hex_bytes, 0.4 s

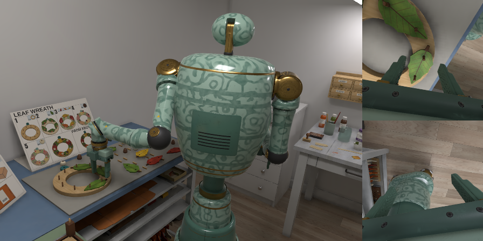R 468 741 1420, 0 100 0, 97 0 -26, 110. L -317 653 1102, 1 100 -2, 88 -2 -48, 65. Base. Camera 1530, 2 33 94, 100 -6 0

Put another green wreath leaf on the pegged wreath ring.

800800800800800800000B8B8777A4824811188687800800800
